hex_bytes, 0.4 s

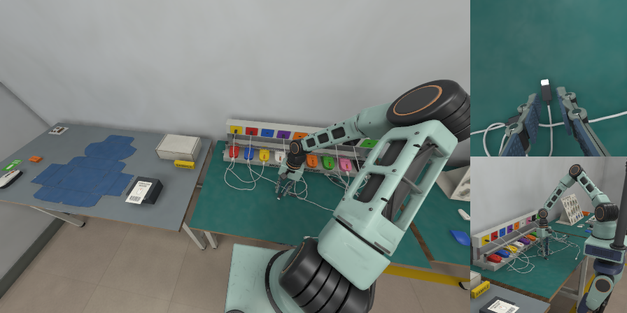R 238 722 391, -9 98 -16, -89 -1 45, 27. Base. Camera 770, 0 76 65, 100 0 0

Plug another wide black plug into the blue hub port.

7D47C58FA7C4800957CE0800800800
